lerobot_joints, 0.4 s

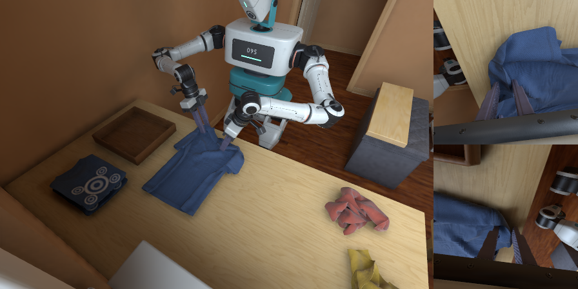R joints 76 34 -72 102 -90 84 -27, 452 -56 24, -1 34 -94, -100 -3 0, 30. L joints 74 33 -67 92 -92 88 -31, 499 79 27, 1 -34 -94, 100 5 -1, 29. Torso joints 201. Base. Camera 1072 401 690, -59 -38 -71, -54 84 0
{"right_j1.pos": 76.1, "right_j2.pos": 34.5, "right_j3.pos": -72.0, "right_j4.pos": 101.8, "right_j5.pos": -90.3, "right_j6.pos": 84.1, "right_j7.pos": -26.9, "right_grip.pos": 23, "left_j1.pos": 74.2, "left_j2.pos": 32.8, "left_j3.pos": -66.9, "left_j4.pos": 91.9, "left_j5.pos": -92.1, "left_j6.pos": 87.7, "left_j7.pos": -31.4, "left_grip.pos": 23, "t1.pos": 201.0, "forward.pos": 0.0, "left.pos": 0.0, "turn_left.pos": 0.0}

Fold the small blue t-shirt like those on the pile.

{"right_j1.pos": 76.1, "right_j2.pos": 34.5, "right_j3.pos": -72.0, "right_j4.pos": 101.8, "right_j5.pos": -90.3, "right_j6.pos": 84.1, "right_j7.pos": -26.9, "right_grip.pos": 16, "left_j1.pos": 74.2, "left_j2.pos": 32.8, "left_j3.pos": -66.9, "left_j4.pos": 91.9, "left_j5.pos": -92.1, "left_j6.pos": 87.7, "left_j7.pos": -31.4, "left_grip.pos": 15, "t1.pos": 201.0, "forward.pos": -0.1, "left.pos": 0.0, "turn_left.pos": 0.0}
